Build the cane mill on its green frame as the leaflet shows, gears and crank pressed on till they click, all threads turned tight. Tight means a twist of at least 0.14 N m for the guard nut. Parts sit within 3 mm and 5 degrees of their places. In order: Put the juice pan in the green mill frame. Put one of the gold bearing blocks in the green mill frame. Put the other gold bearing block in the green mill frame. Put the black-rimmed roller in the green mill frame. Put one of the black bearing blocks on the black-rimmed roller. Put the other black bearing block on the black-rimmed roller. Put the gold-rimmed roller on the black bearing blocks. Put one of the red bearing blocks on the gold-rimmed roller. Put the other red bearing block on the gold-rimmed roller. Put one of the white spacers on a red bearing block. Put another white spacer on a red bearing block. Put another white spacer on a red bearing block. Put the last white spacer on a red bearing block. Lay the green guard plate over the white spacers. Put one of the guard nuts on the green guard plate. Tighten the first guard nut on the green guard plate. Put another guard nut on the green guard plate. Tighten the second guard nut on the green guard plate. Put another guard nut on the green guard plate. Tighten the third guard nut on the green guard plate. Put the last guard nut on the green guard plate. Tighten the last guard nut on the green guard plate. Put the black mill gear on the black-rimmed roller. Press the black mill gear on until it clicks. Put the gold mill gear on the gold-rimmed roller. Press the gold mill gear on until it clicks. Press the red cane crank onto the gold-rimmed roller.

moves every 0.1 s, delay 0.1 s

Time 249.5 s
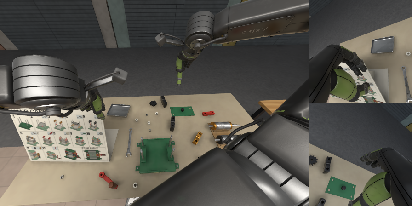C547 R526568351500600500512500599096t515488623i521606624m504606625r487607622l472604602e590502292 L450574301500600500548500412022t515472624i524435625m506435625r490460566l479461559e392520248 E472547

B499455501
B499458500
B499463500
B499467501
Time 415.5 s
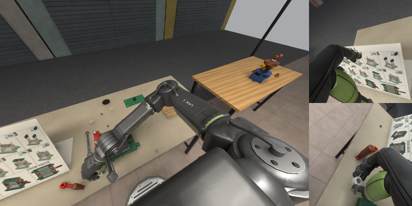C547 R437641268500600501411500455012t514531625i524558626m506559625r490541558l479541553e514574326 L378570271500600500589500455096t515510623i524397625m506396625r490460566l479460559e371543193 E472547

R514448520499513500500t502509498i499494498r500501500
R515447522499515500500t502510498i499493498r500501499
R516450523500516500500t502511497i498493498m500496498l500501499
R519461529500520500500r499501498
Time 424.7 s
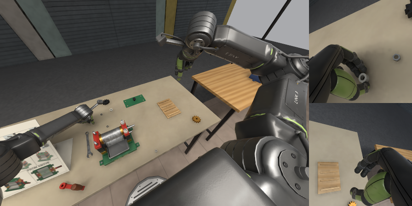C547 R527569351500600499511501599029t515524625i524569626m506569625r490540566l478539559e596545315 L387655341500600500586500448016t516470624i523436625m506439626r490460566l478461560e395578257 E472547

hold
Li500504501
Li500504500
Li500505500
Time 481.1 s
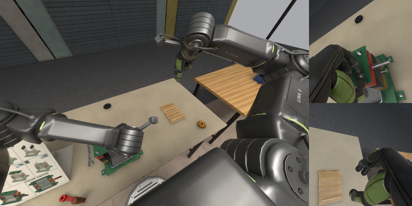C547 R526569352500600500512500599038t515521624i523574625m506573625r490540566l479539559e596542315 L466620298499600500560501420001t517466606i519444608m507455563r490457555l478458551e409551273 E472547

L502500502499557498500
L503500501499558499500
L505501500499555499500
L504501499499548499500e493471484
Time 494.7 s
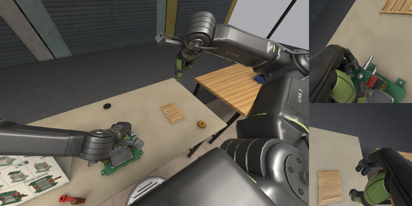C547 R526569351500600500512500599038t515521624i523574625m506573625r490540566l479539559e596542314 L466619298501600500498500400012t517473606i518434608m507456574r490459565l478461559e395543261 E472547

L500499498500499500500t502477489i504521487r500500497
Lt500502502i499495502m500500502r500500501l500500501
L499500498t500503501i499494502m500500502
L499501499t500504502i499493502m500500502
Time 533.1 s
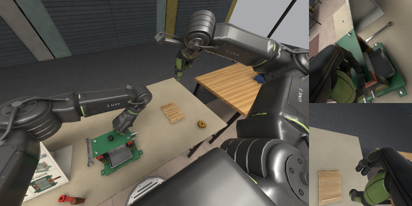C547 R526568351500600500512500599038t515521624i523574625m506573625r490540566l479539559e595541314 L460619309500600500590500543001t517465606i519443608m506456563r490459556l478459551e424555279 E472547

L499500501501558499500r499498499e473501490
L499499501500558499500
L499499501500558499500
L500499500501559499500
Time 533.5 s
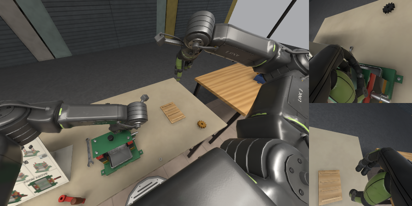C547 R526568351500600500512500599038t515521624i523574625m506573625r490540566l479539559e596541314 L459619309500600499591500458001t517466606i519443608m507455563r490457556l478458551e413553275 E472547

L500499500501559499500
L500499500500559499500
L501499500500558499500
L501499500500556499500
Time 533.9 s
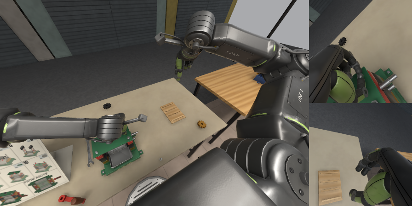C547 R526568351500600500512500599038t515521624i523574625m506573625r490540566l479539559e596541314 L459619310500600499524499403001t517466606i519443607m507455563r490457555l478458551e396546263 E472547

L501498499501547499500
L501499499501537499500
L501499498500533500500
L501498498500526500500t501496499i501505498e507477501
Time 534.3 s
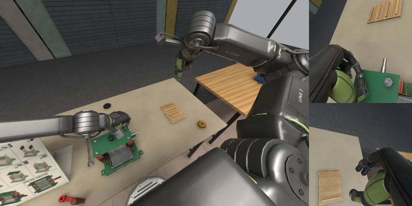C547 R526568351500600500512500599038t515521624i523574625m506573625r490540566l479539559e596541314 L460619310500600500455499411001t517466606i519443608m507455563r490457555l478458551e388541253 E472547

L500498499501514499500t500501500i500501500
Lt500502500i500498500
Lt500504501i500496499
Lt500507501i499492499m500501503r500501502l500501501
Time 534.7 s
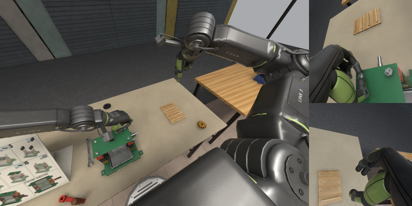C547 R526569351500600500512500599038t515521624i523574625m506573625r490540566l479539559e596542314 L460619311500600500435500424003t517467606i519442608m507455563r490457555l478458551e389535253 E472547

Lt500505500i499492500m500500506r501504503l500500503
Lt500501499i499496500m500501507r500501505l500501504
L500499497499493500500m500500506r500501504l501503504e496509499
L501499497499480501500m499500505r500500506l501502505e490529498
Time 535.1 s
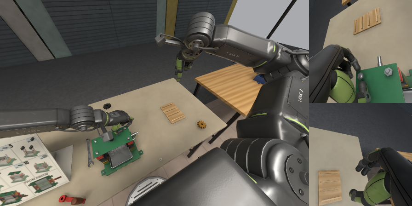C547 R526569351500600500512500599038t515521624i523574625m506573625r490540566l479539559e596542314 L460619311500600500435500424013t517473607i518434608m507456569r490460559l478459554e389535253 E472547

L500498498500470501500r500501505e491536500
L498497499501464500500m500500502r500500504
L499497498501456500500l501500502
L501499498501449500500
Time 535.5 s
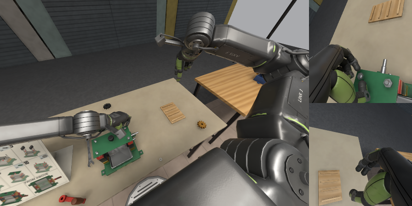C547 R526569351500600500512500599038t515521624i523574625m506573625r490540566l479539559e596542314 L459619310500600499470499405011t517472606i518434608m506456574r490460565l478461558e387547254 E472547

L501500498500444501500
L500500498500443501500e543508536
L500500497500443501500e546505533
L500500497499443501500e545493528
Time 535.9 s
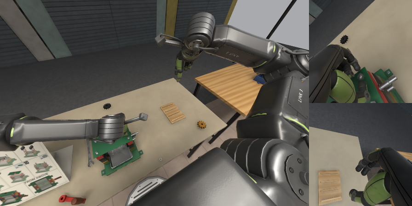C547 R526569351500600500512500599038t515521624i523574625m506573625r490540566l479539559e596542314 L460619310501600500549500413011t517472606i518434608m506456574r490460566l479461560e400553267 E472547

L500500497499443501500e544490523
L501499498500442501500e535513517
L501499498500442500500e528519512
L501500497499443500500e526506510
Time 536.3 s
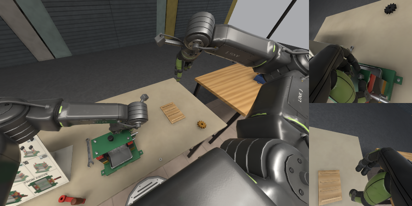C547 R526569351500600500512500599038t515521624i523574625m506573625r490540566l479539559e596541314 L460619309500600501598500481011t517472606i518434608m506456574r490460566l479461560e417554276 E472547

L501500498499444500500e520497507
L501500499500443500500e515502505
L501499499500442500500
L500499499500443500500
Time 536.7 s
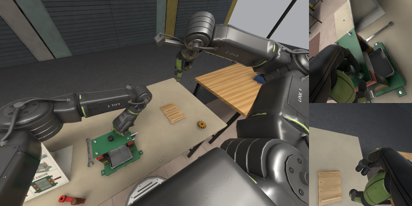C547 R526569351500600500512500599038t515521624i523574625m506573625r490540566l479539559e596541314 L460619309500600500578500563011t517472606i518434608m506456574r490460566l479461560e425556279 E472547

L499499500500443500500
L499499500501444500500
L500499500501443500500
L499498500500444500500
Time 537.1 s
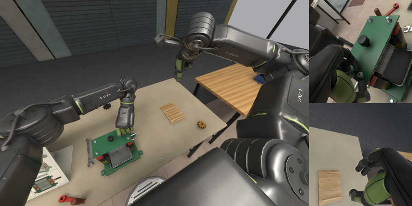C547 R526569351500600500512500599038t515521624i523574625m506573625r490540566l479539559e596541314 L461620309500600500502500600011t517472606i518434608m506456574r490460566l479461560e420562277 E472547

L499498499500443500500
L499499499501443500500t500495500i500505500
L499499499501443500500e456500470
L499498499500447499500i500505500
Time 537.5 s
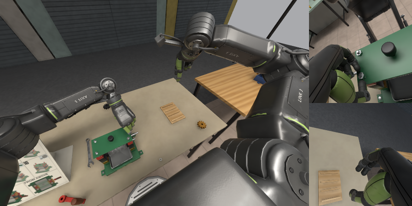C547 R526569351500600500512500599038t515521624i523574625m506573625r490540566l479539559e596542314 L461619310499600500425499566010t517471606i518435608m506456574r490460566l479461560e404565269 E472547

L499498499500467499500i501505500
L500500498501487499500t500499500i501505500
L501500499501496500500t500498500i501505500
Lt500500499i500501499
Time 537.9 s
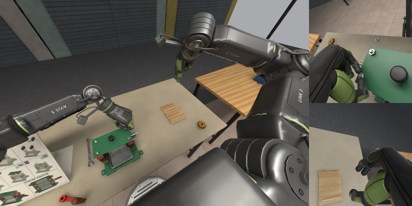C547 R526569351500600500512500599038t515521624i523574625m506573625r490540566l479539559e597542314 L461619310500600500402500520002t517467606i519442608m506456574r490460566l479461560e393564260 E472547

Lt500498498i500502498m500500498r500500498l500500498
L499500498501506500500m500500497r500500497
L500500498500526500500t500496499i500504499m500500497l500500497
L500501498500547500500i501505498m500500497r500500497
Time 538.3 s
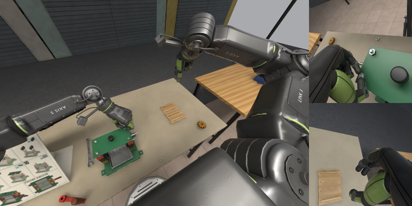C547 R526569351500600500512500599038t515521624i523574625m506573625r490540566l479539559e596542314 L461619310500600500402500522002t518466605i518442607m507456572r490460564l479461558e393564260 E472547

L501501498500556500500t500496499i501506498m500500497l500499498
L500501497500557500500i501507497m500500497r500499497l500499498
L500501497500557500500t500495498m500500497l501499498
L499501497500558501500
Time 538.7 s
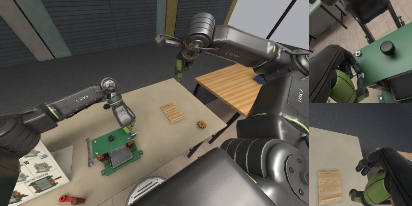C547 R526569351500600500512500599038t515521624i523574625m506573625r490540566l479539559e596542314 L461619310501600500445500583001t518466606i518442608m507456568r490459561l478460556e409564272 E472547

L499502497501558501500t500494497i501508496m500500498r500499498l500499498
L499502498501558501500
L498502498500558501500t500492497i502510495m500499498r500499498l500499498
L498502498500557500500
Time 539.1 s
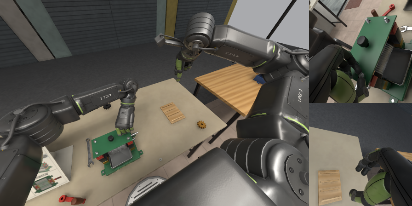C547 R526569351500600500512500599038t515521624i523574625m506573625r490540566l479539559e596542314 L461619309500600500529499596001t518466605i518442608m507456566r490458559l478459553e423560279 E472547

L498502499500558500500m500499498r499499498l500499498
L498501500500558500500e496491499
L498501500500558500500e488500497
Re501499499 L498501500501558500500e480506493
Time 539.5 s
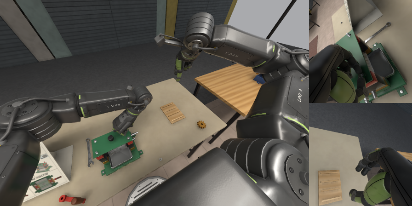C547 R526569351500600500512500599038t515521624i523574625m506573625r490540566l479539559e595541314 L460619309500600500591500540002t517466606i518442608m507455564r490457557l478458551e424555279 E472547

L499501501501558500500e474501491
L499501501500558500500
L499501501500558500500
L500501500500558500500
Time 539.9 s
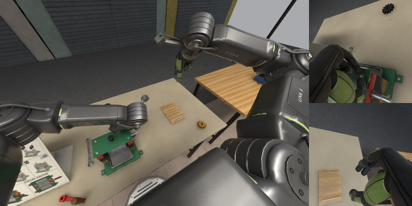C547 R526569351500600500512500599038t515521624i523574625m506573625r490540566l479539559e596541314 L460619309500600500590500457002t517466606i518442608m507455563r489457556l478458551e413553275 E472547

L500501500500558499500
L500500500500557499500
L501500500500558499500
L501500499501557499500
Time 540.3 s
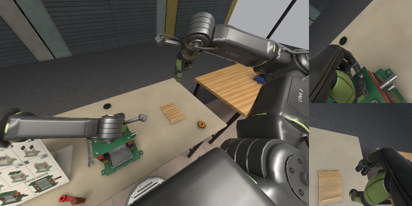C547 R526569351500600500512500599038t515521624i523574625m506573625r490540566l479539559e596541314 L459619310500600499526499403002t517466606i518442608m507455563r489457556l478458551e397546264 E472547

L501500499501548499500
L501500498500538499500
L501500498500534500500
L501500498501526499500t501496498i501505497e506480500
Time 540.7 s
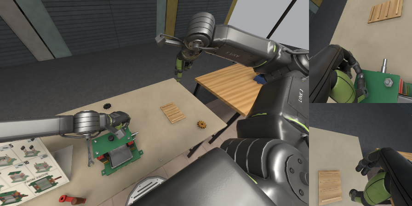C547 R526569351500600500512500599038t515521624i523574625m506573625r490540566l479539559e597541314 L460619310500600499455499411002t517466606i518442608m507455563r489457556l478458551e388540253 E472547

L500500498501514499500t500500499i500501500
L500500498t500502500i500498500
Lt500505502i500496500
Lt500508502i499492499m500501503r500500502l500501501
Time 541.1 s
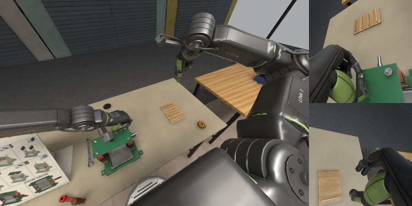C547 R526569351500600500512500599038t515521624i523574625m506573625r490540566l479539559e596542314 L460619310500600500435500424003t517466605i518442608m507455563r489457556l478458551e390535253 E472547

Lt500504500m500501506r500502504l501502505
Li499496500m500500506r500501503l500501503
L500499498500493500500m500500506r501503504l501502505e496511499
L501498497500480500500m500501505r501502504l501501504e489532497
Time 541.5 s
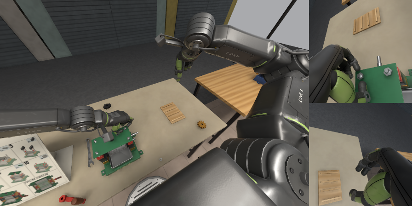C547 R526569351500600500512500599038t515521624i523574625m506573625r490540566l479539559e596541314 L460620310500600500435500424012t517473606i517434608m507456569r490459560l478460554e390535253 E472547

L500497498500469500500i500501500e490537499
L498497499501462500500r500500502l500500502
L499499498500454500500r500500502
L501499498500447500500l500500501
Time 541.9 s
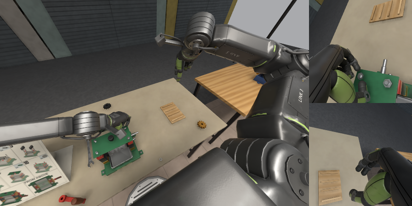C547 R526569351500600500512500599038t515521624i523574625m506573625r490540566l479539559e596541314 L460619310500600500472500404011t517472606i517434608m507457574r491461564l479461558e387547254 E472547

L501499499500444501500r500499501
L500500498500443501500r499499501e544507536
L500500497500444501500
Re500499500 L500500497499444501500e545497528
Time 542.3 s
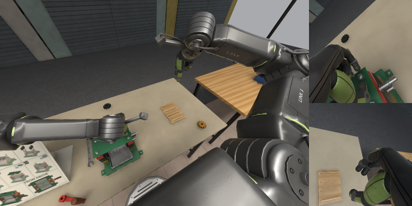C547 R526569351500600500512500599038t515521624i523574625m506573625r490540566l479539559e596541314 L460619309501600500551500414011t517472606i517435608m507457574r490460566l479461559e401553267 E472547

L501500497499443501500e544492523
L501499498500443501500e536511517
L501500498499443500500e529518512
L500500498499443500500e526503510
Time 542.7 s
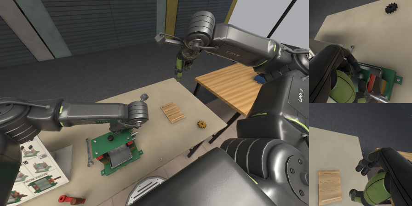C547 R526568351500600500512500599038t515521624i523574625m506573625r490540566l479539559e596541314 L460618309500600501598500482011t517472606i517435608m507457574r490460566l479461559e417554276 E472547

L500500498500445501500e520496507
L501500498500444500500e513503504
L502499499500444500500
L501499500500444500500
